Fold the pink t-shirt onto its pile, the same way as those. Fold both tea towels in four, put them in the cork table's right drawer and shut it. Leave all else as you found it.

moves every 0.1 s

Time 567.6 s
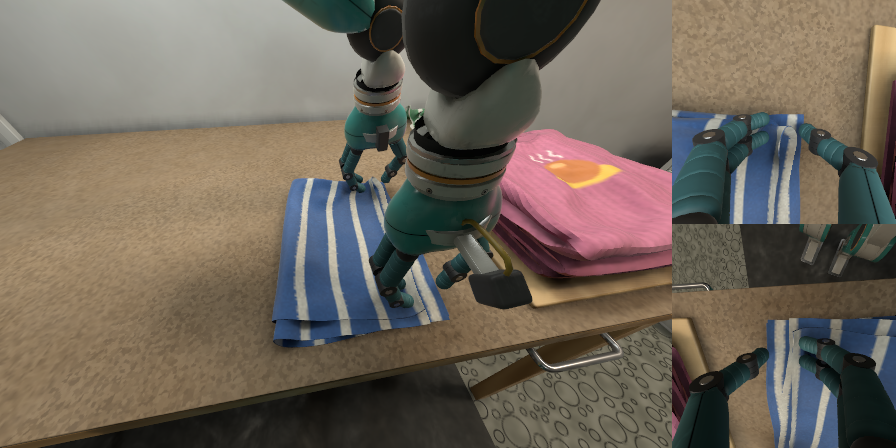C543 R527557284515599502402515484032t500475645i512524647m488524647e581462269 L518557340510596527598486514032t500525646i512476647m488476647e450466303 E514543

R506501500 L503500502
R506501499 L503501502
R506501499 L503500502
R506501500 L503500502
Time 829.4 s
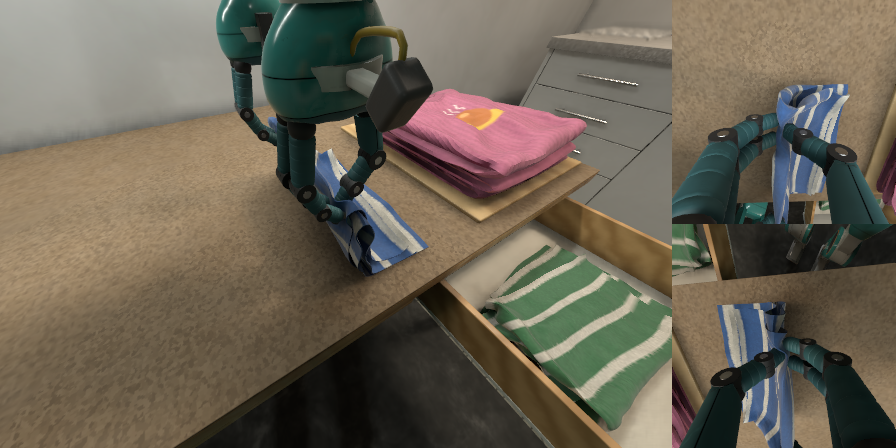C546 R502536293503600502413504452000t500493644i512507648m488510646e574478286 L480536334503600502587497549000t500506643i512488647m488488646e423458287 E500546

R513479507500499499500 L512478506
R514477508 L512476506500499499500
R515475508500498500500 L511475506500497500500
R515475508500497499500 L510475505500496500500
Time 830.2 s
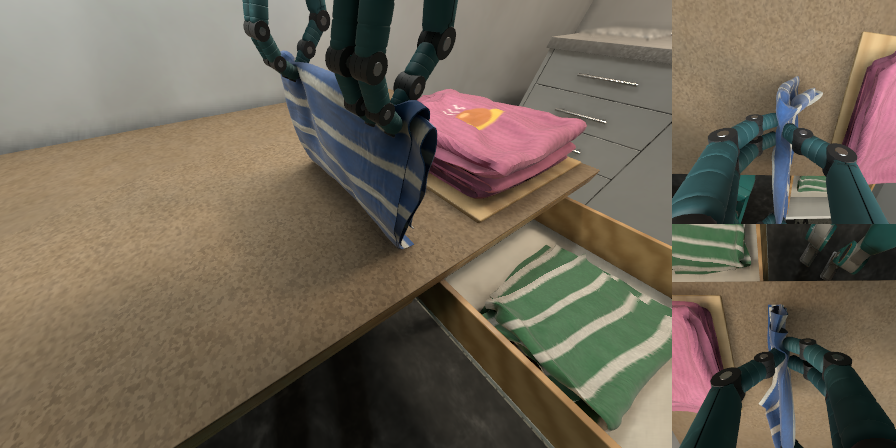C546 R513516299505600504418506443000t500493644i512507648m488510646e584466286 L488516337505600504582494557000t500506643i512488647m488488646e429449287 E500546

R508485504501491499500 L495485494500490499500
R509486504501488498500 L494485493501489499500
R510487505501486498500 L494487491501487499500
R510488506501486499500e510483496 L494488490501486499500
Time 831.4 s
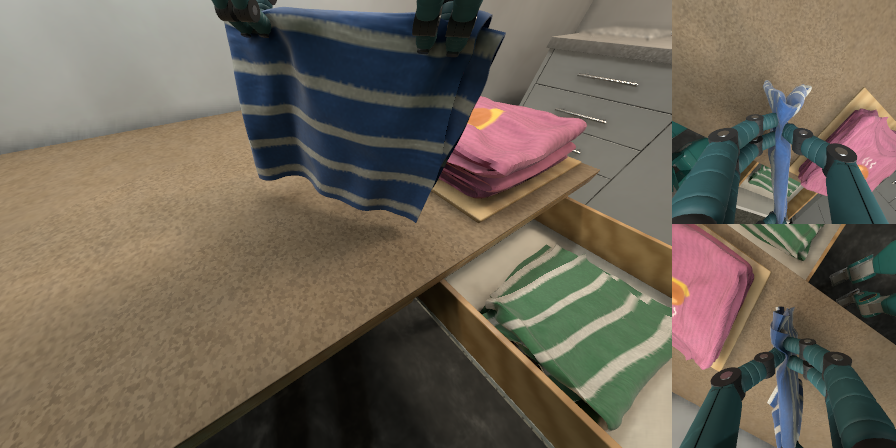C546 R523504308504599511462512408000t500493644i512507648m488510646e592455283 L481504325504599511537488592000t500505643i512489647m488488646e415436281 E500546

R503498507501489499500 L496498490500489499500
R502499506501489499500 L497498491500489499500
R501499506501490500500 L497498491501490500500
R501498506501491500500 L497498491501491500500
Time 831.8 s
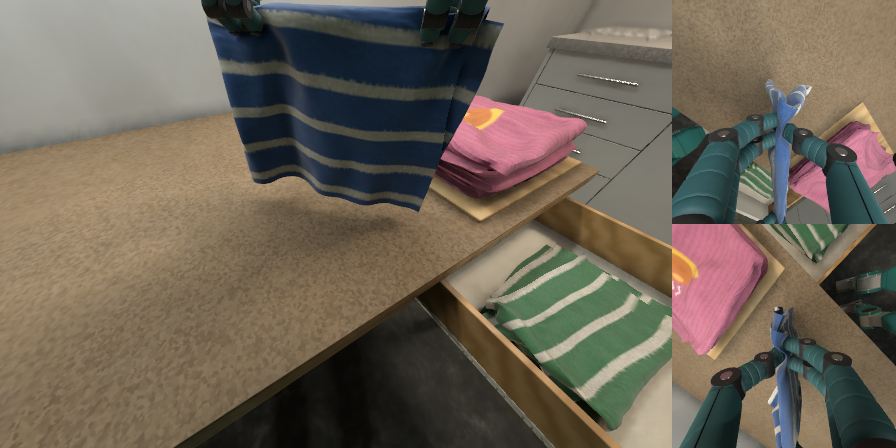C546 R524503311503599513478513403000t500493644i512507647m488510646e593455282 L480503321503599513522487597000t500505643i512489647m488488646e413434279 E500546

R501499506501491500500 L498499491501491500500
R500499505501491500500 L498500492500491500500
R500499505501492500500 L498500492500492500500
R499499505501492500500 L498499492500492500500
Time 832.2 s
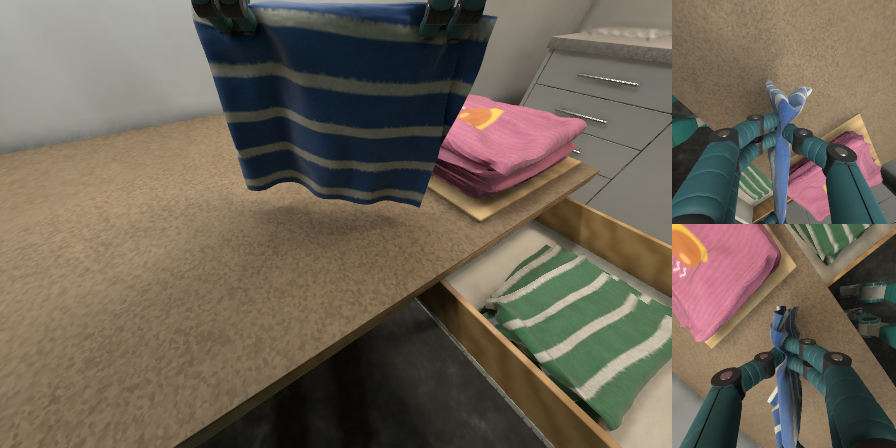C546 R524503313501599515491515402000t500493644i512507647m488510646e594455282 L479503317501599514509486599000t500505643i512489646m488488646e412433278 E500546

R499500505500492500500 L498499493501493500500
R499500504500494500500 L498500494501494500500
R499500502500496500500 L499500497500496500500
hold
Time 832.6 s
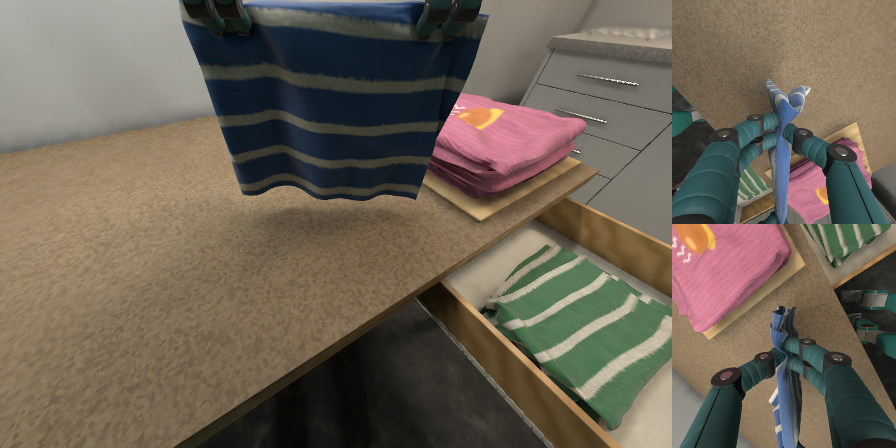C546 R523503315500599515500515401000t500493644i512507647m488510646e593455282 L478503315500599515500485599000t500505643i512489646m488488646e411432277 E500546

L500500500
hold
hold
hold
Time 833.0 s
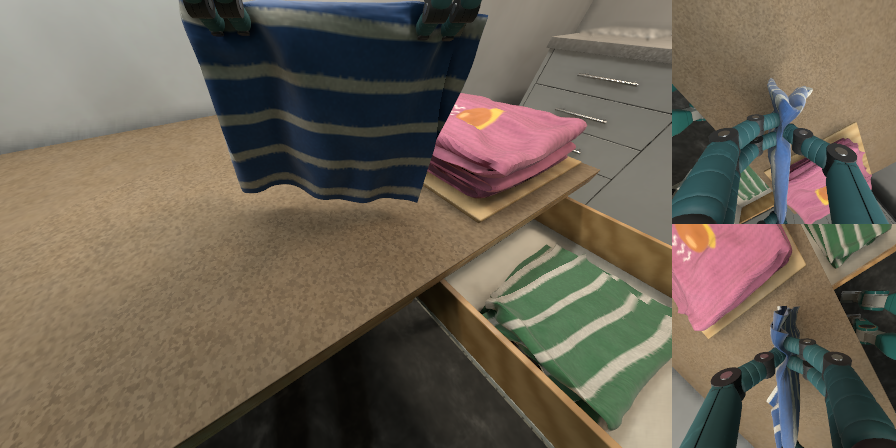C546 R523503315500599515501515401000t500493644i512507647m488510646e593455282 L478503315500599515500485599000t500505643i512489646m488488646e411432277 E500546

hold
hold
hold
hold
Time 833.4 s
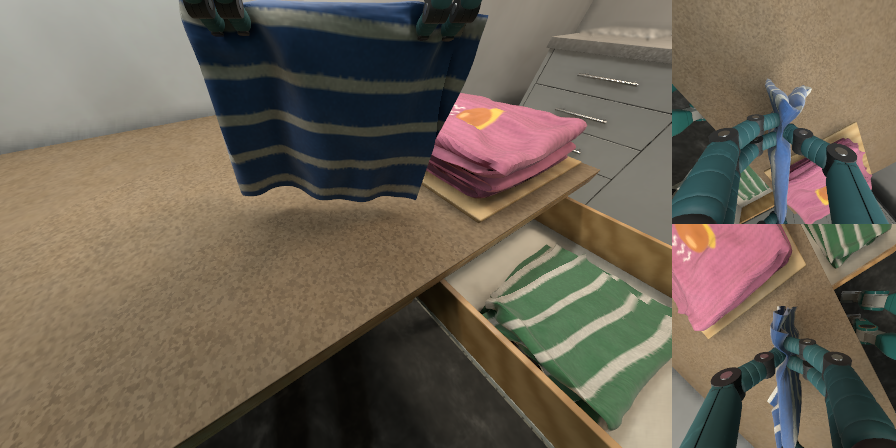C546 R523503315500599515500515401000t500493644i512507647m488510646e593455282 L478503315500599515500485599000t500505643i512489646m488488646e411432277 E500546

hold
hold
hold
hold
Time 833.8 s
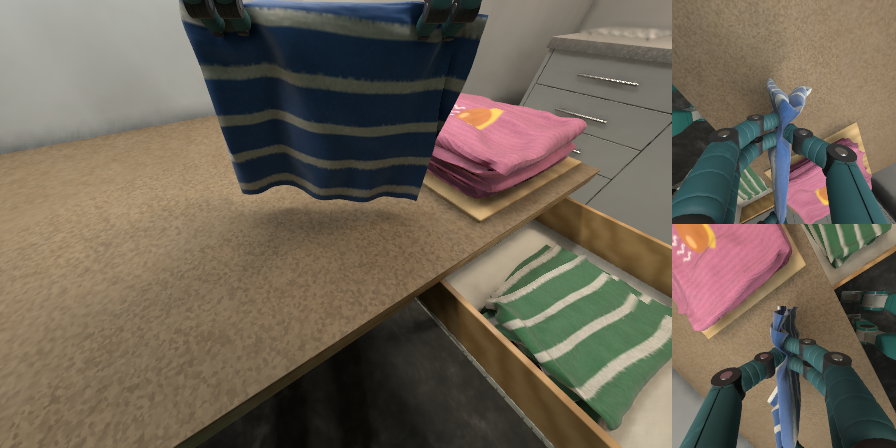C546 R523503315500599515500515401000t500493644i512507647m488510646e593455282 L478503315500599515500485599000t500505643i512489646m488488646e411432277 E500546

hold
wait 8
B495497503
B487492509
B477485517
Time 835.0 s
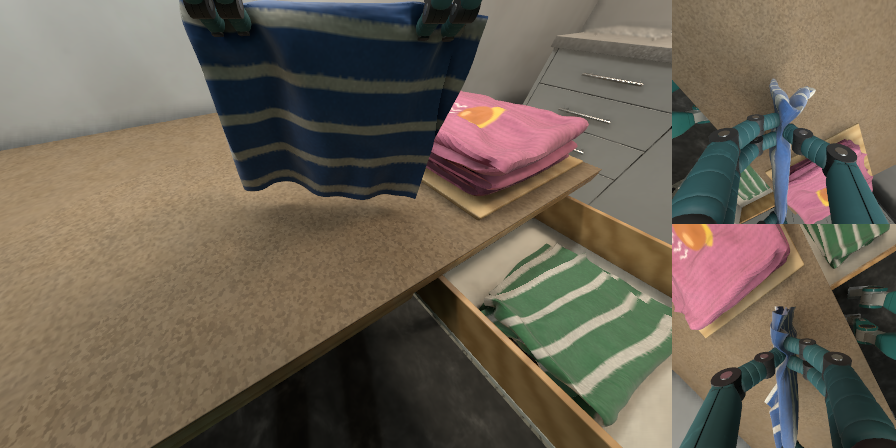C546 R523503315500599514500514401000t500493644i512507647m488510646e594455282 L478503315500599514500486599000t500505643i512489646m488488646e411431278 E500546

R502498497501500500500 L502498496501500500500 B467479523
B459473529
L501499498 B453469533
B449467536
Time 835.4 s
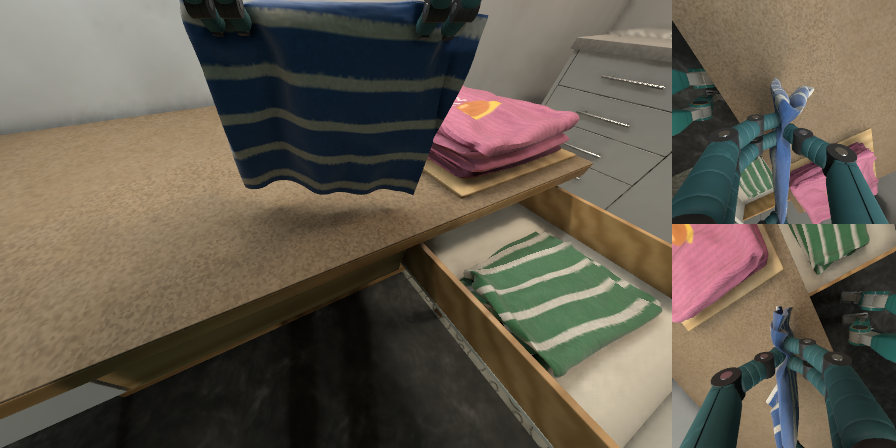C546 R523503315500599515500515401000t500493644i512507647m488510646e593455284 L478503315500599515500485599000t500505643i512489646m488488646e410432281 E500546

B448465537
R501500499 B448465538
B449466537
B452468534
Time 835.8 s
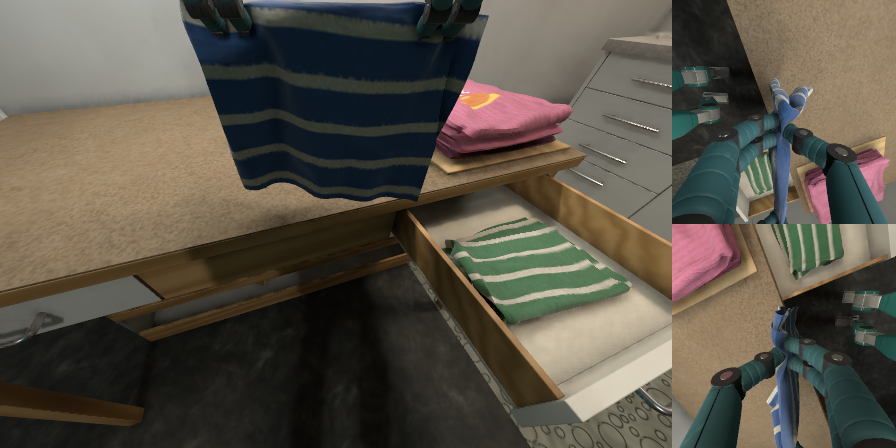C546 R524503315500599515500515401000t500493644i512507647m488510646e593455284 L478503315500599515500485599000t500505643i512489646m488488646e410432281 E500546

B457472530
B464477526
B473482520
B483488513
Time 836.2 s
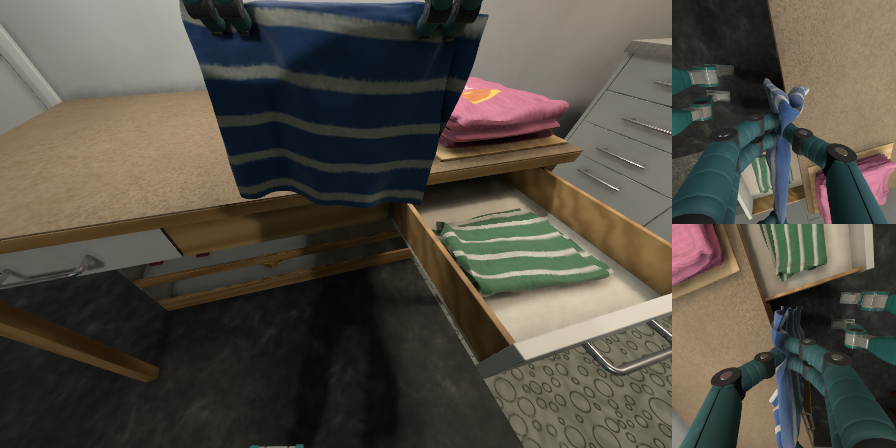C546 R523503315500599516500516401000t500493644i512507647m488510646e593455283 L478503315500599515500485599000t500505643i512489646m488488646e410432279 E500546

B492495506
B499499501
B501498500
B501494502
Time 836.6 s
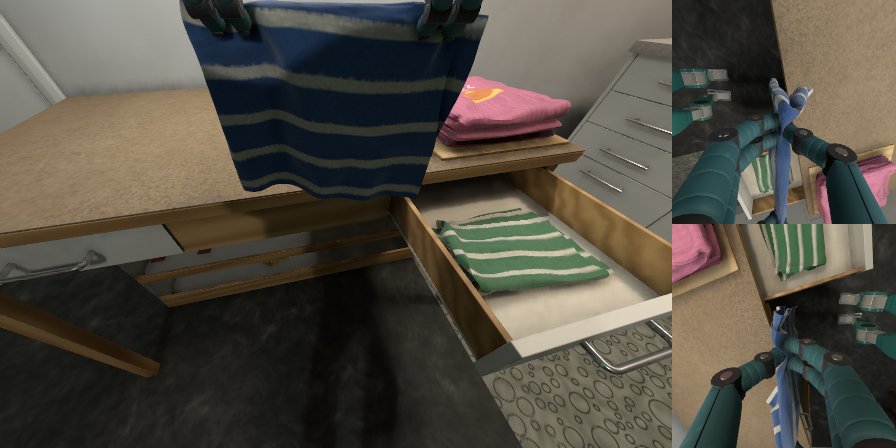C546 R524503315500599515500515401000t500493644i512506647m488510646e594455282 L478503315500599515500485599000t500505643i512489646m488489646e411432277 E500546

B500490503
B499487504
B500484504
B500481505
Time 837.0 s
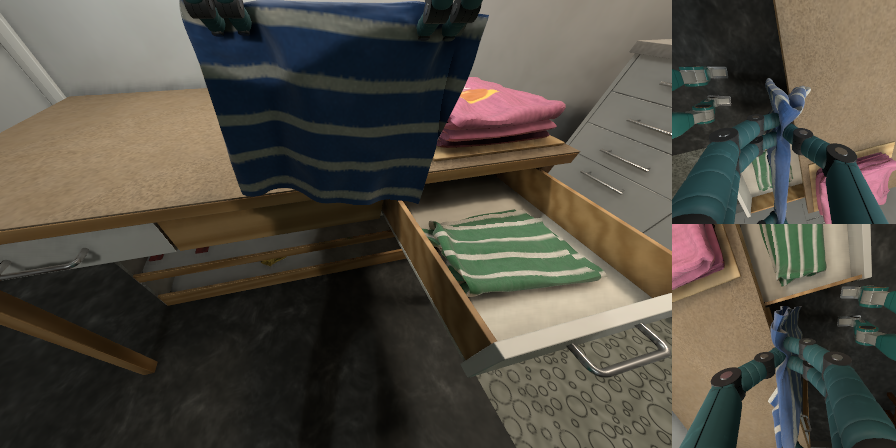C546 R524503315500599515500515401000t500493644i512506647m488510646e593455282 L478503315500599515500485599000t500505643i512489646m488489646e410432277 E500546

B500479506
B501477507
B501475507
B501473508
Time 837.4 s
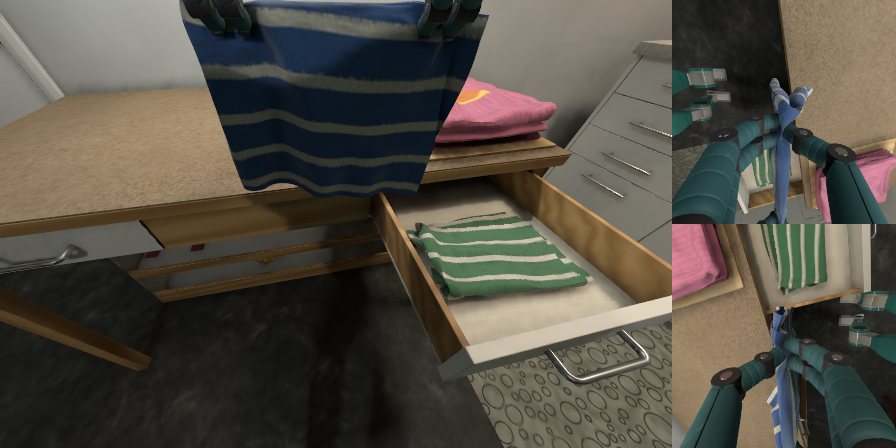C546 R524503315500599515500515401000t500493644i512506647m488510646e592455282 L478503315500599515500485599000t500505643i512489646m488489646e410432277 E500546

B501470509
B501468509
B501467509
B501466510
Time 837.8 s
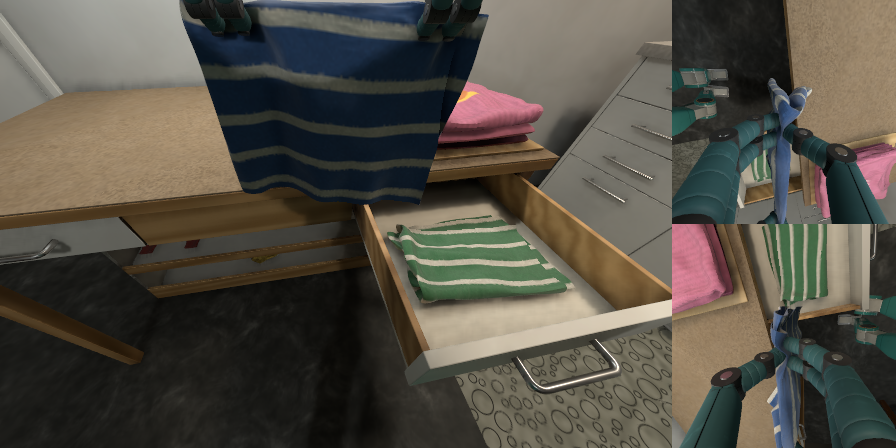C546 R524503315500599515500515401000t500493644i512506647m488510646e593455282 L478503315500599515500485599000t500505643i512489646m488489646e411432277 E500546

B501464511
B501463511
B501462511
B501462511
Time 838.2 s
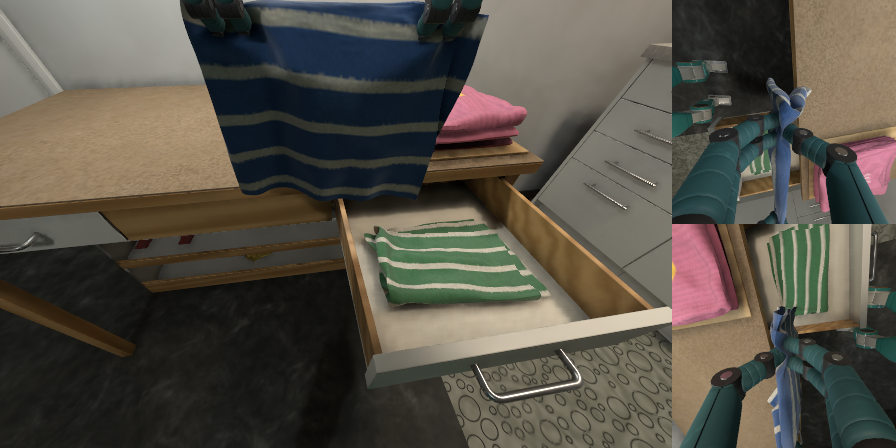C546 R524503315500599515500515401000t500493644i512506647m488510646e592455282 L478503315500599515500485599000t500505643i512489646m488489645e409432277 E500546

B502462511
B502461511
B501461511
B501461511
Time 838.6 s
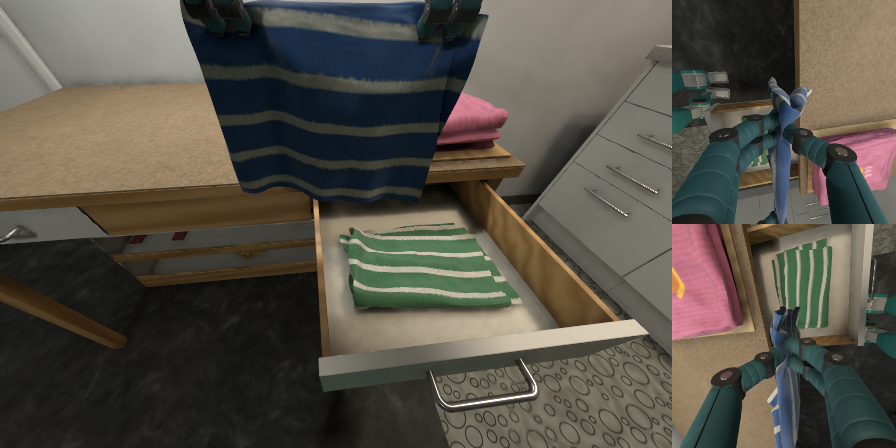C546 R524503315500599515500515401000t500493644i512506647m488510646e594455282 L478503315500599515500485599000t500505643i512489646m488489645e411432277 E500546

B501462511
B501463511
B501464511
B502465510
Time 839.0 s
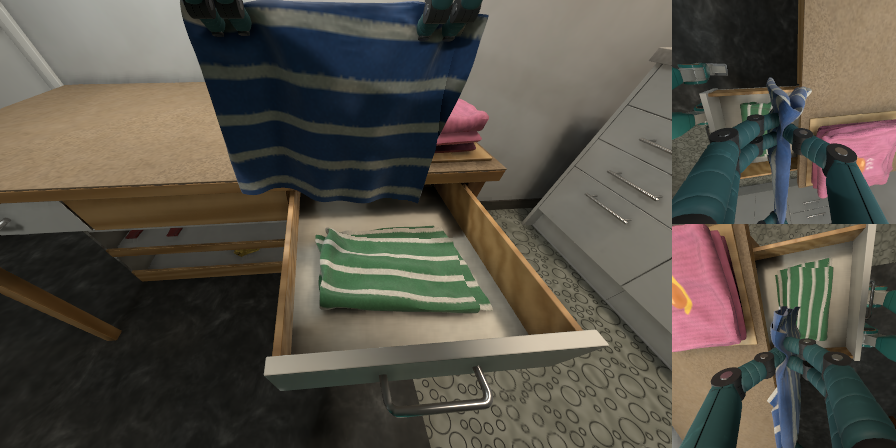C546 R524503315500599515500515401000t500493644i512506647m488510646e592455282 L478503315500599515500485599000t500505643i512489646m488489645e409432277 E500546

B502466510
B501468509
B501470509
B501472508
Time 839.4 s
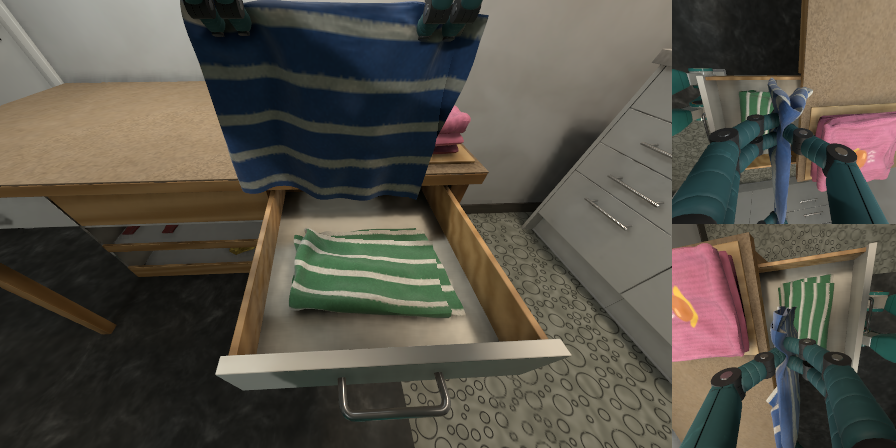C546 R524503315500599515500515401000t500493644i512506647m488510646e592455282 L478503315500599515500485599000t500505643i512489646m488489645e409432277 E500546

B500474508
B500476507
B501478506
B501481506
